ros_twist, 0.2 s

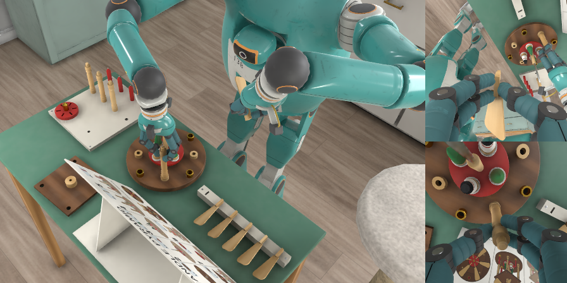R 512 -19 117, -3 6 -100, -39 92 7, 8, tips 0 -12 145, 12 13 146, -12 14 146. L 432 174 337, -29 -41 -86, 81 -59 0, 1, tips 0 10 145, 12 -8 146, -12 -8 147. Base. Camera 1012 501 976, -54 -39 -75, -62 78 4

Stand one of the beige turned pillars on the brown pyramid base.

right_twist: {linear: {x: 0.000, y: 0.000, z: 0.000}, angular: {x: 0.00, y: 0.00, z: 0.00}}
right_gripper: {position: 0.013}
right_thumb: {thumb_x: 0.000, thumb_y: -0.013, thumb_z: 0.001}
right_index: {index_x: 0.000, index_y: 0.014, index_z: 0.001}
right_middle: {middle_x: 0.000, middle_y: 0.014, middle_z: 0.000}
left_twist: {linear: {x: 0.000, y: 0.000, z: 0.000}, angular: {x: 0.00, y: 0.00, z: 0.00}}
left_gripper: {position: 0.000}
left_thumb: {thumb_x: 0.000, thumb_y: 0.000, thumb_z: 0.000}
left_index: {index_x: 0.000, index_y: 0.000, index_z: 0.000}
left_middle: {middle_x: 0.000, middle_y: 0.000, middle_z: 0.000}
cmd_vel: {linear: {x: 0.000, y: 0.000}, angular: {z: 0.00}}
